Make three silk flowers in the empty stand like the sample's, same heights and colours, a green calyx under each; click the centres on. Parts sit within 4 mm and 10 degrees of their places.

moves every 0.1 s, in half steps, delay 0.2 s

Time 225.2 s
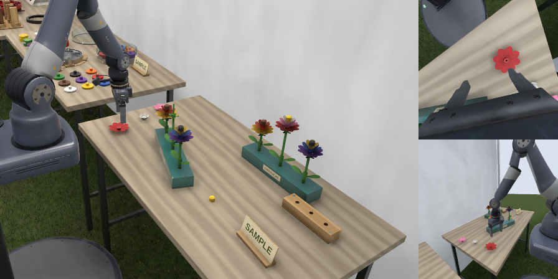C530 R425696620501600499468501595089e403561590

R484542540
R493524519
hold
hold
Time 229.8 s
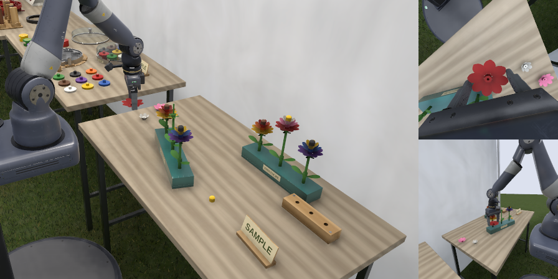C530 R443675613499600501472499596079e402552572

R576438448500502498500
R580442446500504498500
R580448446
R582450447
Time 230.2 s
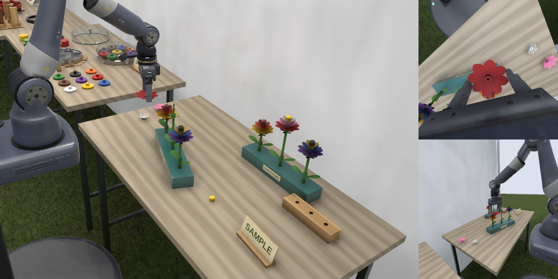C530 R459661602500600501474499597079e403550564

R584456445500502500500
R584464443
R586474443498502500500
R582488447
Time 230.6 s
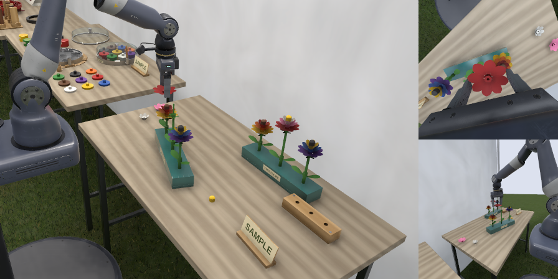C530 R476651589499600501476499597079e409552559

R562508460
R538524475500500498500
R515520490
hold
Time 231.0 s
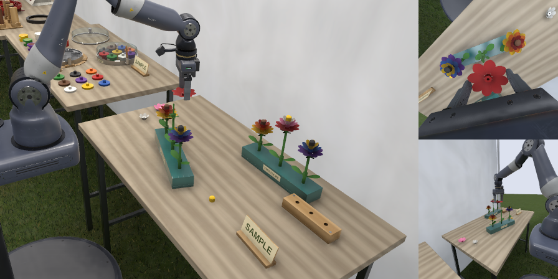C530 R491650579499600500477500597079e418556558

hold
hold
hold
hold
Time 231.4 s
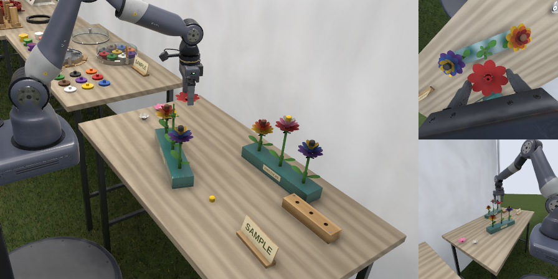C530 R492652578500600500477500597079e419556558

hold
R498498500
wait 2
R498500500
hold
R486500496
R465500493
R451502491
R451504491
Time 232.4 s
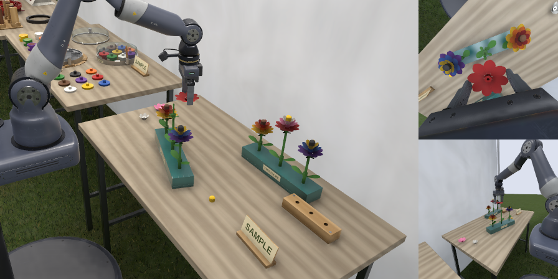C530 R490652578500600500477500597079e416555557

R461506493
R478506497
R490506499
R496510497
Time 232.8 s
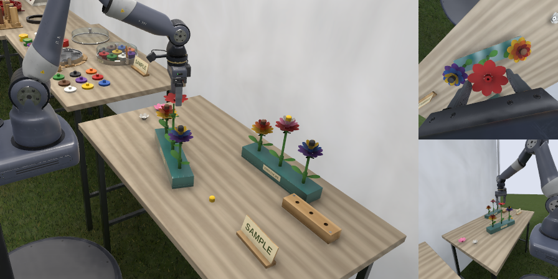C530 R481653577500600500477500597079e411552556

R498512498
R500514500
R500510500
hold
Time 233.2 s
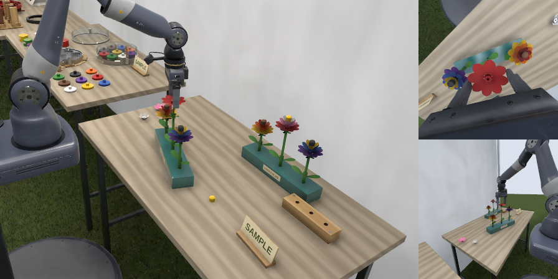C530 R481655577500600500477500597079e412552557

hold
hold
R498516498
R498532500
R498538500
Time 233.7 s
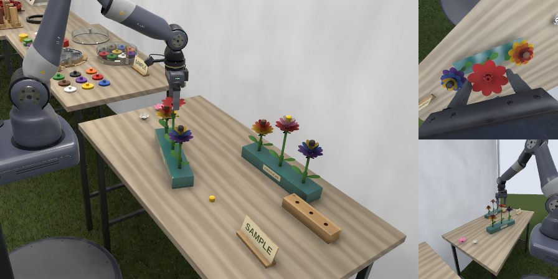C530 R481657577500600500477500597079e412553557

R500532500
R500520498
R498510498500500500509
hold
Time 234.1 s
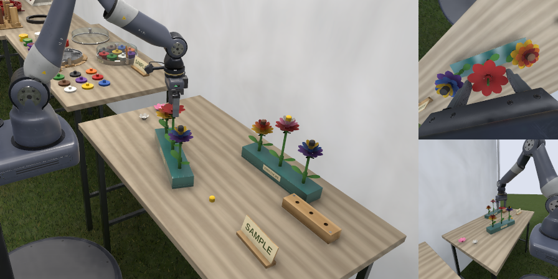C530 R481664577500600500477500597079e416555558

hold
hold
hold
hold
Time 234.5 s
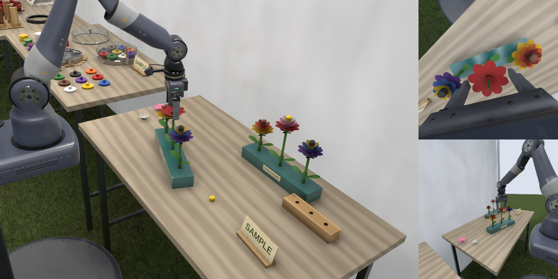C530 R481665577500600500477500597088e416555558

R500474500
R500448500500500500497
R501440506
R504450517500500500497
R512470544500498500500
R517494569500496500497
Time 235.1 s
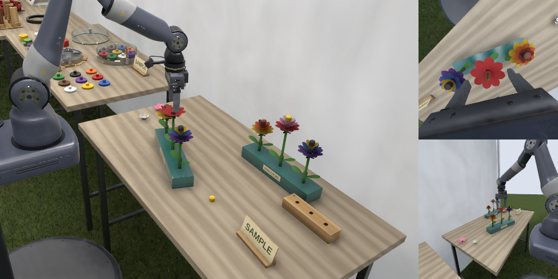C530 R481655578500600500477500597082e411552557

R516516589500494500500
R511530598500494500497
R503536599500492500500
R497538596502492500500
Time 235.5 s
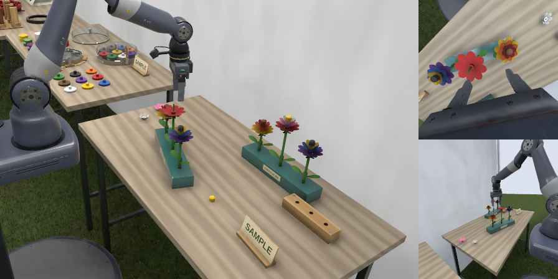C530 R485655594500600500473500596076e417557566

R493540596502492500500
R489542595502492498500
R483544595502492498500
R477544594502492500500
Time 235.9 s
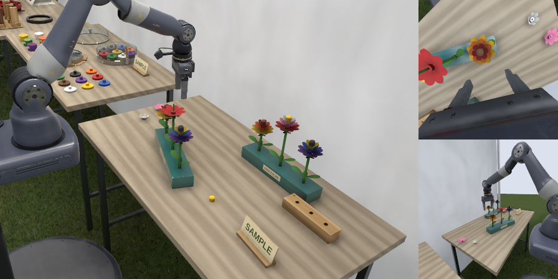C530 R485664615499600499468500595076e423565578

R473544593500492500500
R472544591500490500500
R468546590502492500500
R466546586502492500500
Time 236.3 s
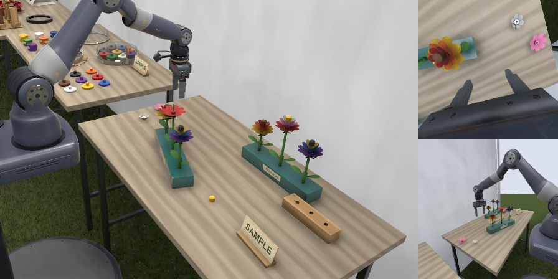C530 R481674636500600499462501593076e424574591

R462544586502492498500
R458546585502492498500
R454548583500492500500
R453548578500494500500
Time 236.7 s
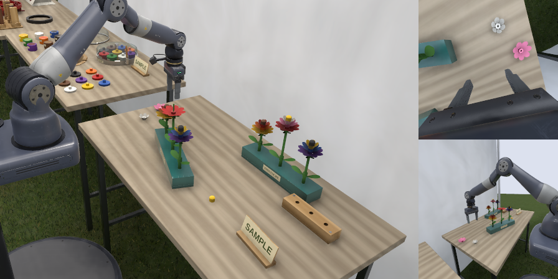C530 R474684656500600500456500590076e423585603

R452550574502496500500
R453550566
R461550549
R476542529
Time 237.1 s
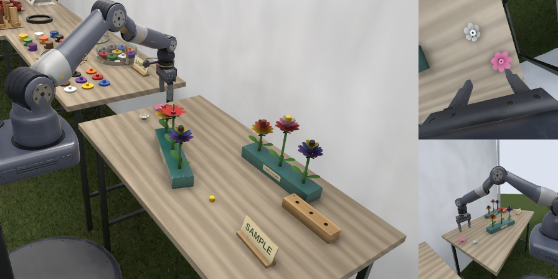C530 R464696673500600500453500588076e420598614

R488522513
R496506501
R500498498
hold
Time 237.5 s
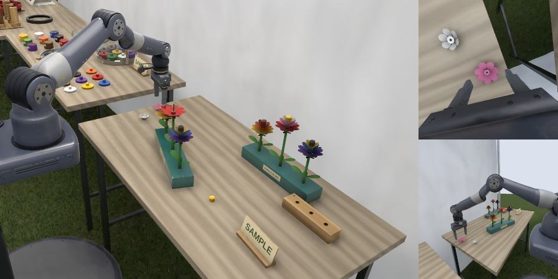C530 R460703679500600500453500588076e419603617

R500500498
R503514496
R503530494
R503536494
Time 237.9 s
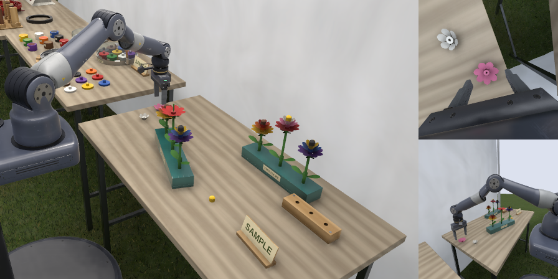C530 R460705679500600500453500588076e419604618

R503530494
R503520494
R503512496
R500506498
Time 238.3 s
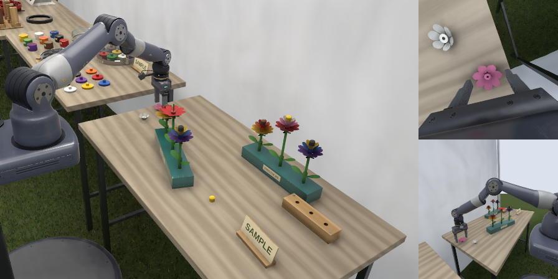C530 R461711679500600500453500588076e420608618

R498504498500498500500
hold
hold
R501498496500500500497
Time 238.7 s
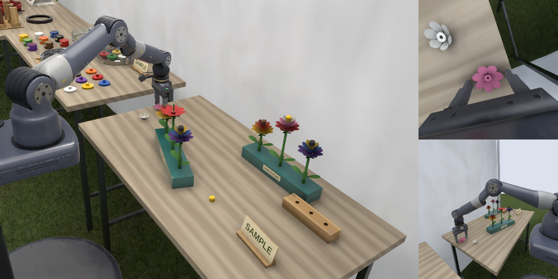C530 R461713679500600500452500588076e421609619

hold
R500498498500500500497
hold
R498498498500500498497
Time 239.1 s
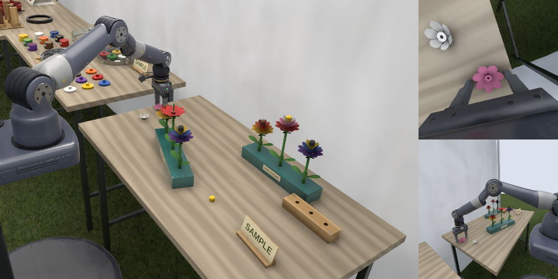C530 R461713678500600500452500588070e421609619

hold
R500496498502500500497
hold
R500498498500500500497
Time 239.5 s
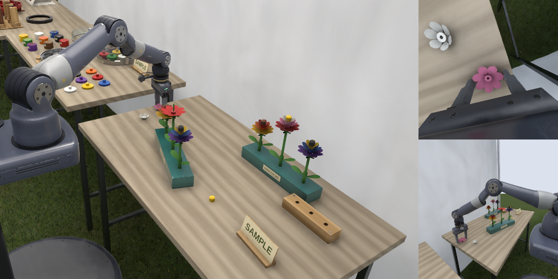C530 R461713679500600500452500588064e420609619

hold
hold
hold
hold
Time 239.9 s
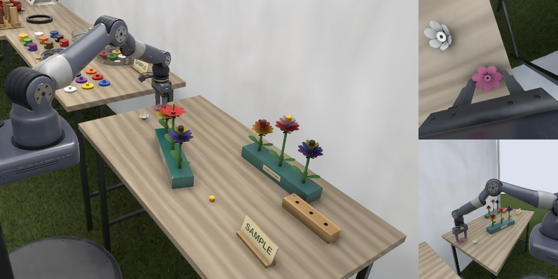C530 R461713679500600500452500588063e421609619

hold
R499498496
hold
R501498496
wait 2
R501476496
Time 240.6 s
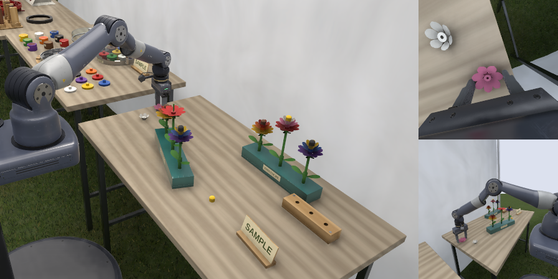C530 R461713678500600500452500588063e421608618

R504450488
R512430467
R520428444
R526430429
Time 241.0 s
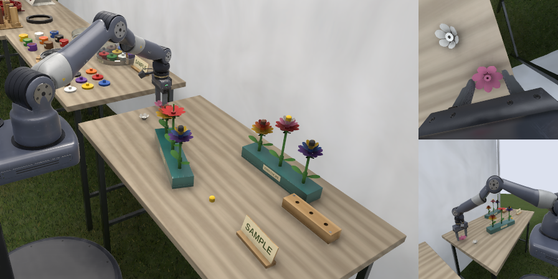C530 R462704675500600500452500588063e420601616

R529436419
R530440415
R530444413
R530446411500498500500
